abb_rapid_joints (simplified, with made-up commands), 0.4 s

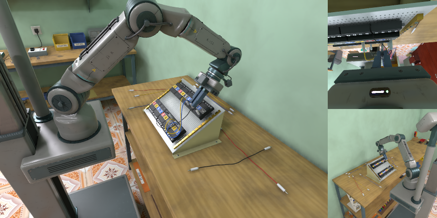R joints 26 41 19 81 -17 97 -4, 502 -140 173, -60 0 -80, 1 -100 0, 7. Torso joints 484. Base. Camera 124 -675 564, 35 76 -55, 91 -41 1
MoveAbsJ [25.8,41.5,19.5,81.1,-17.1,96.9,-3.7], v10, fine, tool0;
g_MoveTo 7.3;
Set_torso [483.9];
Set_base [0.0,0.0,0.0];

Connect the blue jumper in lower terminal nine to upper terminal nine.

MoveAbsJ [25.1,43.5,19.2,79.4,-17.6,97.4,-3.8], v30, fine, tool0;
g_MoveTo 0.3;
Set_base [0.2,0.0,0.0];
